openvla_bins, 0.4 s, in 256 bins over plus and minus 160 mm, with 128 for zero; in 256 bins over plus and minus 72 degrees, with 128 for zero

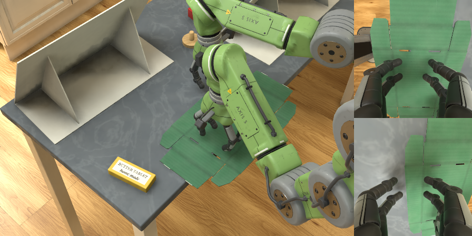R 102 -89 1317, 14 69 71, 74 41 -54, 55, tips 18 -40 147, 18 31 147, -18 31 147, -18 -32 147. L 106 43 1216, 3 63 78, -75 -50 43, 54, tips 19 39 147, 18 -31 147, -18 -31 147, -18 31 147. Base. Camera 1008, -3 -63 -78

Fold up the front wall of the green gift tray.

124 128 128 127 129 127 75 128 133 128 128 128 128 128 128 128 128 132 128 133 129 127 128 128 128 72 128 124 128 128 131 128 128 131 128 128 125 128 128 128 128
